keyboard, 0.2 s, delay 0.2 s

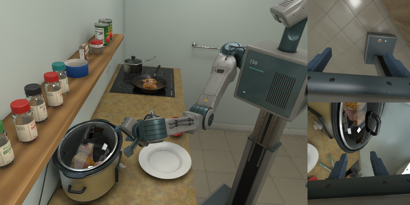R -82 555 715, -54 58 61, -72 -69 2, 46. L 557 554 465, 0 100 0, -67 0 74, 110. Camera 873, 3 50 87, 100 -6 0

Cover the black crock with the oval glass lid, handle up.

esc
